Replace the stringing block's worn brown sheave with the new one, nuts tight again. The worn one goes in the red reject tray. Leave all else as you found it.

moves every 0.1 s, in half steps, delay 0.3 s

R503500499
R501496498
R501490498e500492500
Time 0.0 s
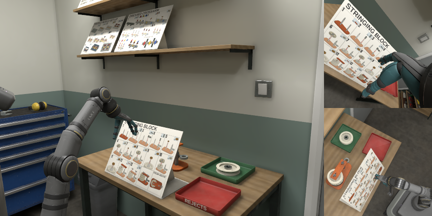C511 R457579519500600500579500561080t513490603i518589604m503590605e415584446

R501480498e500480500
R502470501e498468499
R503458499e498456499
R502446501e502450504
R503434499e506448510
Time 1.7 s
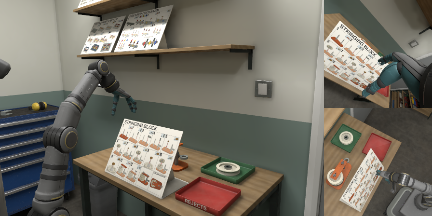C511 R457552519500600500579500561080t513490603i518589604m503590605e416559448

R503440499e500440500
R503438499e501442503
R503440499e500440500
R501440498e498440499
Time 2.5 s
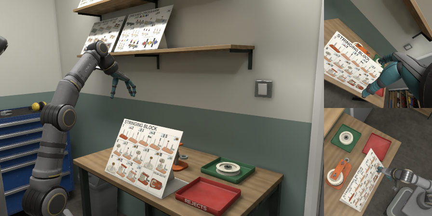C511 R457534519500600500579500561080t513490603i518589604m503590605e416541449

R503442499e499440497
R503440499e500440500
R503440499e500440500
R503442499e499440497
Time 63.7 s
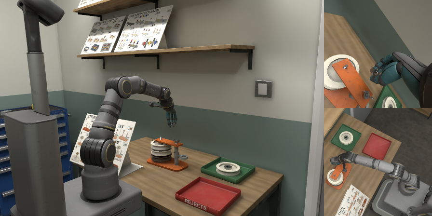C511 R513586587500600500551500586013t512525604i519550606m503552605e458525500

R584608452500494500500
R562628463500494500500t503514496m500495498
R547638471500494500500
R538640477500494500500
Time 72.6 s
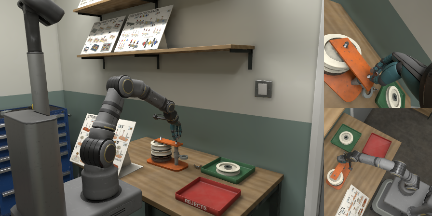C511 R517600577500600500555500583014t513524604i518550606m504552605e458524497

R552548403500480500500
R546584413500478500500
R539612425499480502500
R534624437499480502500
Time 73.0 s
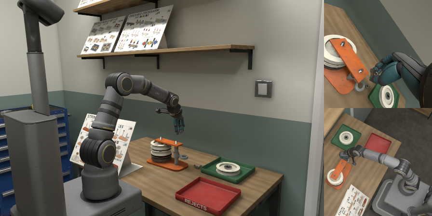C511 R521592569500600500549500587014t513524604i518550606m504551605e459521491

R530630445500480500500e572536495
R527624452500480500500
R522618458500482500500
R517606467500484500500
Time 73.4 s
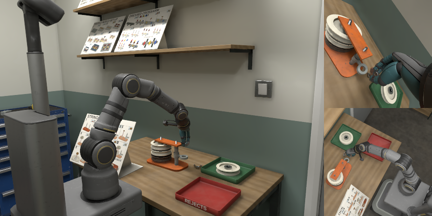C511 R527607557500600500539500592014t513524604i518549606m504551605e467522487

R513596475500486500500
R508582484502488501500
R505570488
R502554494501494498500
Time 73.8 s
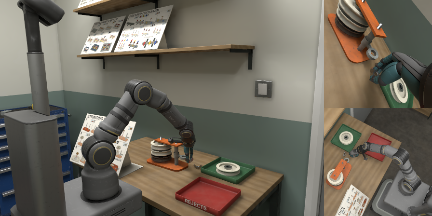C511 R531625550500600499530501595014t513524604i518549606m504551605e479529486

R501542498
R501528498
R500516500500500500500
hold
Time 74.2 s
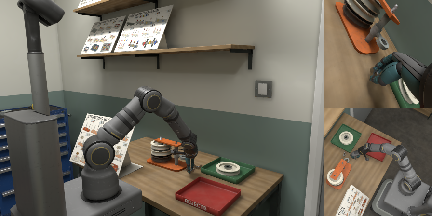C511 R532637548499600500525500597014t513524604i518549606m504551605e487536485

hold
hold
hold
Rt501507499i499494498m500498499
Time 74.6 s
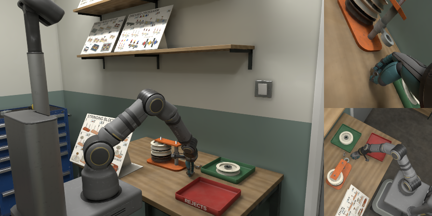C511 R532640548500600500524500597014t513524604i518549606m504551605e489538484

Rt500502500i500498500m500499500
Rt500499500i500501500m500501500
Ri500502500m500502500
Rt500499500i500503500m500503500
Rt500498500i500503500m500503500
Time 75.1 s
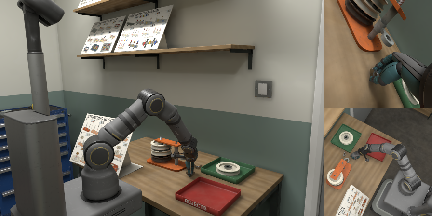C511 R532640548500600500524500597014t513523605i518549606m504551605e489538484

Rt500495500i500508500m500506500
Rt501489499i500516499m500510500
Rt501488499i500517499
Ri500514499
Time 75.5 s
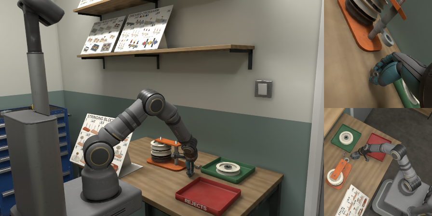C511 R532640548500600500524500597019t512521605i518551605m504555605e489538484

Rt500499500i500504500
Rt500504500i500497500m500502500
Ri500495501
hold
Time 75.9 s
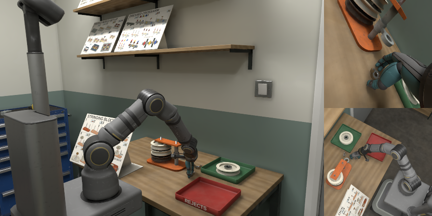C511 R532641548500600500524500597042t513511604i518568605m504563605e489538484

hold
Ri500498500
hold
Rm500499500
R500498500i500498500
R500488500
R500472500
R500448500500502500500i500501500
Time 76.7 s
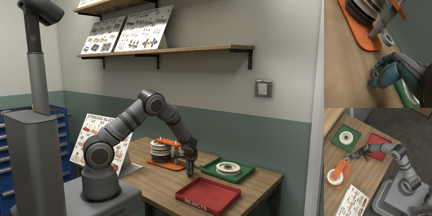C511 R532641548500600500524500597037t513514604i518564605m504564605e489538484

R499424502500504500500i500501500
R493400512500512500500
R485382524500522500500
R473374542502528501500
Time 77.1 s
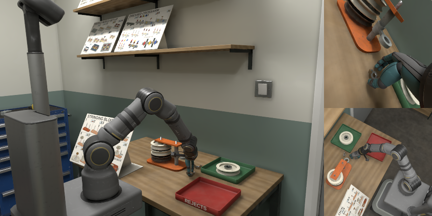C511 R532637548500600500524500597036t513515604i518563605m504563605e487536485

R464372556502532501500
R454380568500534500500
R446388580501536498500
R439406592501536498500
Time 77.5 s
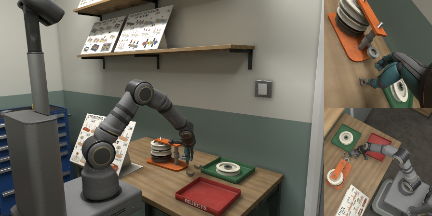C511 R530621551500600500533500595036t513515604i518563605m504563605e476527486

R433426603503536500500
R429452607503534500500
R429474607503532500500
R436492595501528498500
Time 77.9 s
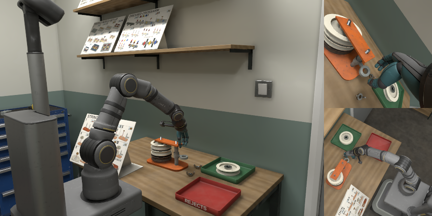C511 R523604562500600500549500587036t513515604i518563605m504563605e462521490

R445500582501522498500
R459506562501518498500
R471506544
R484506526500508500500
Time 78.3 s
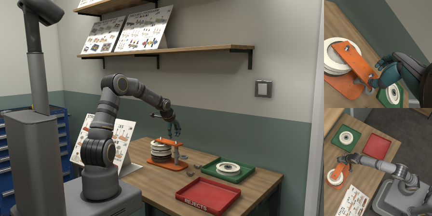C511 R512599578500600501563499578036t513515604i518563605m504563605e452523499

hold
hold
hold
hold
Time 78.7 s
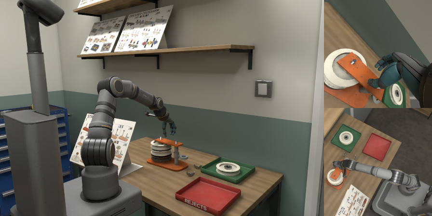C511 R507599586501600501569499573036t513515604i518563605m504563605e448526505

R501512498t499497500i500503500m500504500
R501526498t499491500i500509500m500509500
R501542498t500486500i500514500m500514500
R501550498i500512500m500512500
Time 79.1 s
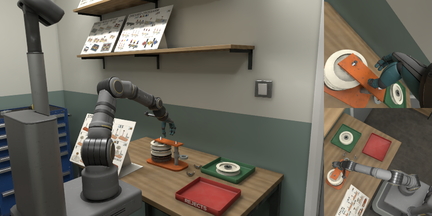C511 R506600587501600501569499572036t513515604i518563605m504563605e447527505

R501546498t500492500
R501538498
R500524500
hold
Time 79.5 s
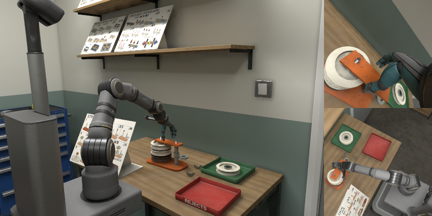C511 R506605587501600501569499572060t513503604i518576606m503576605e448528507

hold
hold
hold
Rt500505500i500498500m500497500
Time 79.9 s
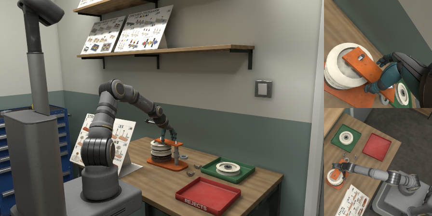C511 R506610587501600501569499572066t512500604i518578605m503579605e448529508

Rt500507500i500496500m500495500
Ri500496500m500495500
Rt500506500i500496500m500495500
Rt500506500i500496500m500495500
Rt500506500i500496500m500495500
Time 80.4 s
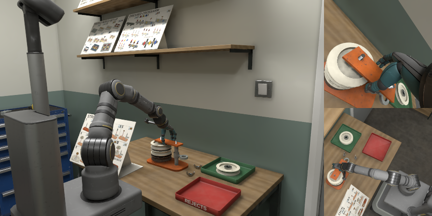C511 R506610587501600501569499572058t513504604i518576605m503575605e448529508

Rt500500501i500495500m500495500
Rt500499500i500495500m500500501
Rt500501500i499500500m499500500
Rt501510500i500497500m500498500
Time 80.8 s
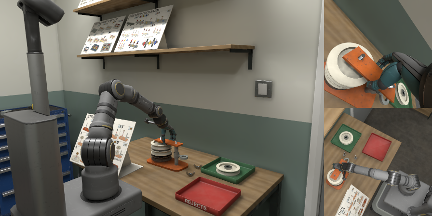C511 R506610587501600501569499572050t512508604i518571605m504571605e448529508

R501500498t501517498i500493499m500495498
Rt501522497i500488499m501493499
Rt501520497
Rt501520497i499487499m500492499
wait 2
R503492500
R503484500
R503474500
R501466498
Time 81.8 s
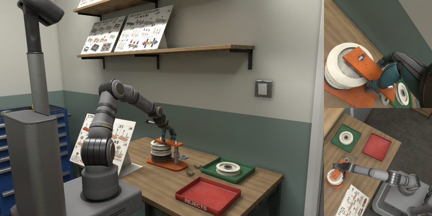C511 R506610587501600501569499572047t513510605i517569606m503569605e448529508

R501462498
R501462498
R501460498
R501460498
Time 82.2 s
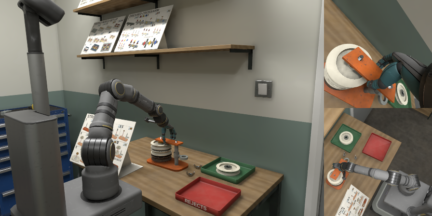C511 R506608587501600500569499572047t512510605i517569606m503569605e448529508

R502456491502504501500
R503454481503510500500
R506456458503518500500e472478474
R507460433503526500500
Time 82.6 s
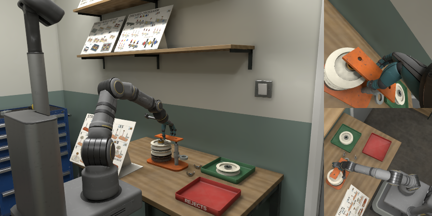C511 R506602587501600500569499572047t513510605i517569606m503569605e447527506

R511470402503534500500
R513480381504540501500
R516500365504544501500
R515522359503548503500
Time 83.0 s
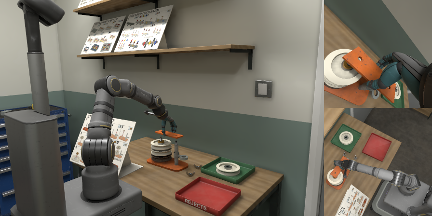C511 R507596582501600502574498567047t513510605i517569606m503569605e444524502

R514558371503550503500
R511590390503552503500
R509616417503550500500
R507626438503550500500
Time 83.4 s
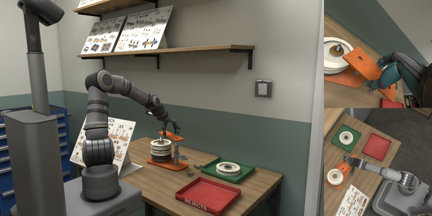C511 R509595564501600504587497549047t513510605i517569606m503569605e439519493

R506626455503546500500
R505622465503544500500
R505610473503538500500
R504598480503532500500
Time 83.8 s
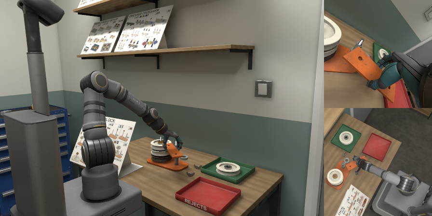C511 R510611550502600506597497525047t513510605i517569606m503569605e433522498

R502580486503526500500
R502566491502518501500
R501550496502512501500
R500534497
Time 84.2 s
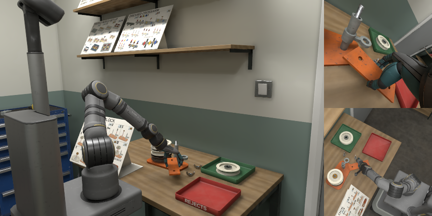C511 R511629545503600507600497503047t513510605i517569606m503569605e430533511

R500520497
hold
hold
Rt500521496i501488498
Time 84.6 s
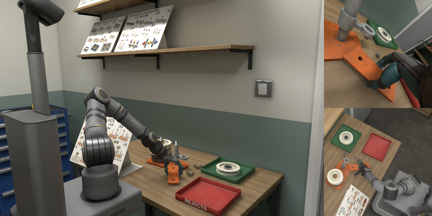C511 R511638544503600507600497495047t513510605i517569606m503569605e430540517

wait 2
R501502498t500510499i500494500m500496500
Rt500499500i499500500m500499500
Rt500499500i499501500m500501500
Rt500498500i499501500m500502500
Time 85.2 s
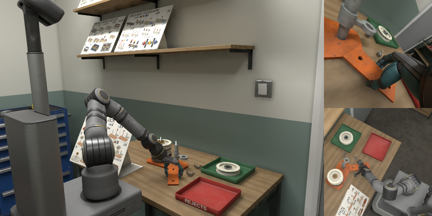C511 R511639544503600508600497495046t513510604i518569605m503570605e430540518

Rt500498500i500502500m500502500
Rt500497500i500503500m500503500
Rt500493500i500507500m500506500
Rt500494500i500505500
Rt500496500
Rt500499500
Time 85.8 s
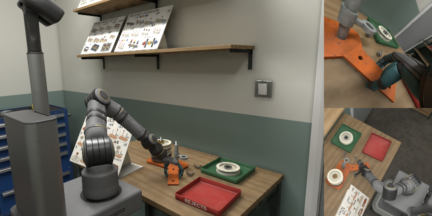C511 R511640544503600508600497495054t513506604i518573605m503573606e430540518

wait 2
R503492500
R503478500
R502458501500494500500
R500434503502486501500
R498416512505474504500
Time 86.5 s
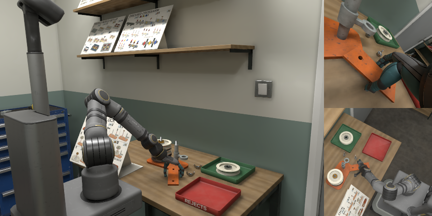C511 R511640544503600508600497495063t513501605i518577605m503577606e430540518

R495406522508462506500
R493406533509454508500
R490408546511450506500
R488410555511448506500
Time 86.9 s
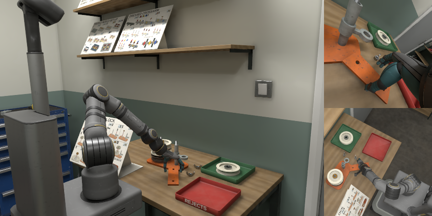C511 R511632545503600508600497500063t513501605i518577605m503577606e430534513

R486412561512448507500
R488412565512448507500
R487416569512448507500
R483422577512448507500
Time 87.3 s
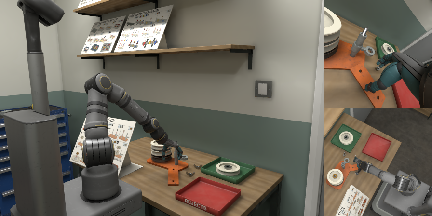C511 R509619550497599512598500521063t513501605i518577605m503577606e438522499

R479432584512448507500
R476446592512448507500
R475462599512446507500
R474478603514446509500
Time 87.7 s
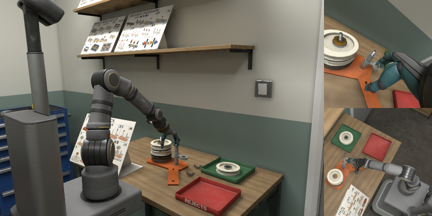C511 R506606562488598516587502550063t513501605i518577605m503577606e448517488

R474492606514446509500
R474500603514450509500
R475506596512454507500
R479510581509460508500
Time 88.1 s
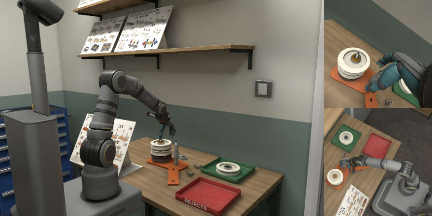C511 R502598576481597517569502572063t513501605i518577605m503577606e455519490

R485510563508470506500
R490510541506480505500
R494506523
hold
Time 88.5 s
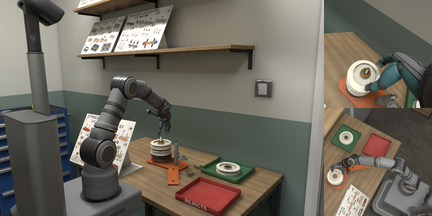C511 R498598591473595516549499587063t513501605i518577605m503577606e463525497

R500502503502498501500
hold
hold
hold
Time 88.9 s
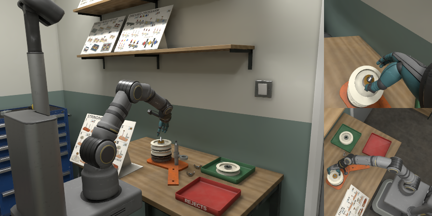C511 R497599596470594516541498591063t513501605i518577605m503577606e467529500

Ri500501500m500499499
Rt500497500i499504500m500487496
Rt500493500i497508500m501470485
Rt500490499i496510499m501464469
Rt500491498i496508498m502472462
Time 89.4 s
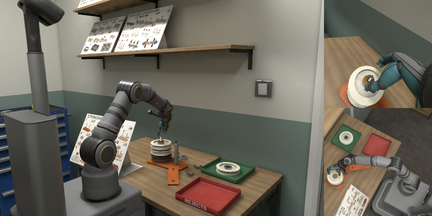C511 R497600596469594516541498591063t513501605i518577605m503577606e467529500

Rt500494499
hold
Rm500499495
Rm500500498
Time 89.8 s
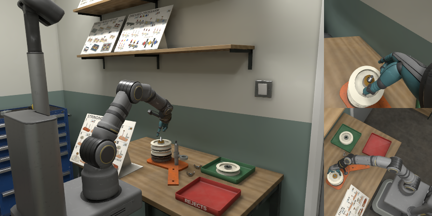C511 R497600596469594516541498591059t512493604i514587605m504540577e467529500

Rt500510501i500494501
Rt500515501i500489501
Rt500515501i500488501
Rt500511500i500491499
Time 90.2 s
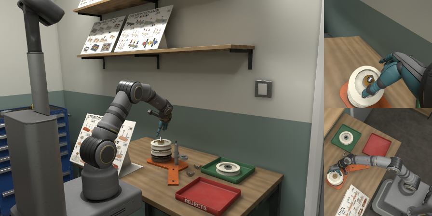C511 R497600596469594516541498591060t512490603i513588604m505537563e467529500

Ri500493499
Ri500496500
Rt500505500i500497500
Rt500508500i500494500m500500498
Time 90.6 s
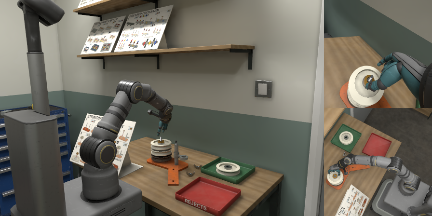C511 R497600596469594516541498591038t513505605i513575606m505537562e467529500

Rt500501500i500498500m500500499
Rt500497500i500501500m500500501
R500504500m500500501
R500516500t500497500i500502500
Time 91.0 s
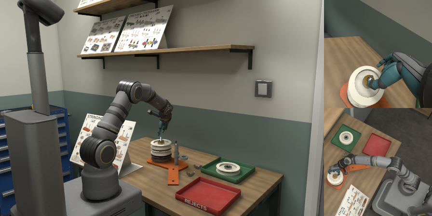C511 R497600596469594516541498591030t513511604i513570605m505537562e467529500

R500534500
R502552501
R503560500
R501560498
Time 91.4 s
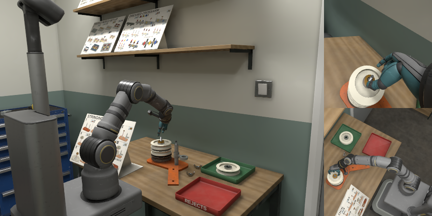C511 R496601596469594516541498591033t513508604i513571605m505537562e467529500

R501552498
R501540498
R500528500
hold
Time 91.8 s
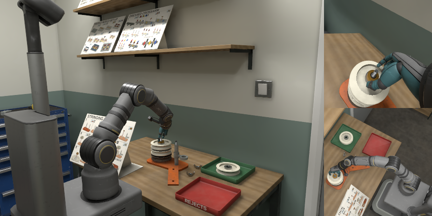C511 R497608597469594516541498591033t513508604i513571605m505537562e470532501

R501506498
hold
hold
Rt499503500i500497500
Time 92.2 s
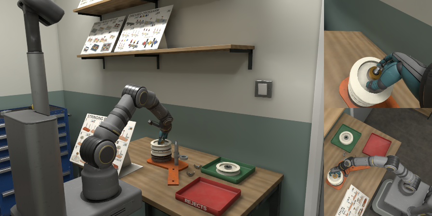C511 R497614596469594516541498591033t513508604i513571605m505537562e472534502

Rt499506500i500495500
Ri500495500
Ri500495500
Ri500495500
Ri500495500
Rt499500500i500495500
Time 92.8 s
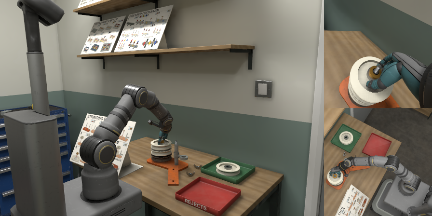C511 R497614596469594516541498591030t513509605i513567605m505537562e472534502

Rt499501500i500499500
Rt500509499i501492498m500500499
Rt500518498i501485497m500500497
Rt500522496i502481495
Rm500500497
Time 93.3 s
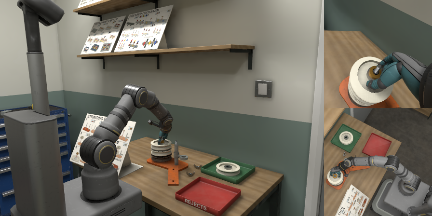C511 R497614596469594516541498591027t514509605i513562605m505537562e472534502

Rt500520496i503479494m500500497
R501498498
R501492498m500500497
R500482500
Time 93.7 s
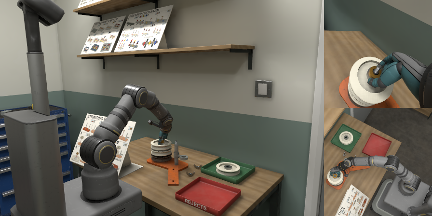C511 R497614596469594516541498591020t514516604i513560605m505537559e472534502

R500474500t500516496i502482495m500500498
R501474498t501514497i502484496m500500498
R501480498t501516496i502482495m500500498
Rt502519496i503481494
